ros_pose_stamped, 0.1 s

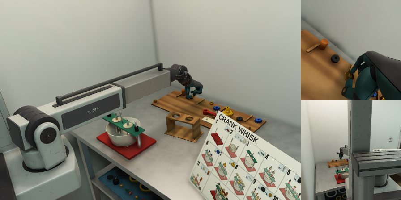R 878 211 915, 0 0 -100, 98 18 0, 2, tips 18 31 104, 19 63 105, 7 32 73, -8 28 66, -17 31 58. Base. Camera -18 -952 1701, 42 78 -47, 84 -53 -11
pose: {position: {x: 0.8783, y: 0.2106, z: 0.9148}, orientation: {x: 0.641, y: 0.767, z: -0.001, w: 0.001}}
gripper: {position: 0.0018}
thumb: {thumb_x: 0.0183, thumb_y: 0.0309, thumb_z: 0.1036}
index: {index_x: 0.0187, index_y: 0.0631, index_z: 0.1049}
middle: {middle_x: 0.0067, middle_y: 0.0323, middle_z: 0.0727}
ring: {ring_x: -0.0082, ring_y: 0.0284, ring_z: 0.0663}
little: {little_x: -0.0168, little_y: 0.0306, little_z: 0.0582}
base: {forward: 0.0000, left: 0.0000, turn_left: 0.000}

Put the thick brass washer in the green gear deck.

pose: {position: {x: 0.8783, y: 0.2101, z: 0.9151}, orientation: {x: 0.641, y: 0.768, z: 0.000, w: 0.001}}
gripper: {position: 0.0002}
thumb: {thumb_x: 0.0185, thumb_y: 0.0325, thumb_z: 0.1026}
index: {index_x: 0.0193, index_y: 0.0586, index_z: 0.1029}
middle: {middle_x: 0.0067, middle_y: 0.0323, middle_z: 0.0725}
ring: {ring_x: -0.0087, ring_y: 0.0286, ring_z: 0.0649}
little: {little_x: -0.0158, little_y: 0.0307, little_z: 0.0587}
base: {forward: -0.0050, left: -0.0203, turn_left: 0.000}
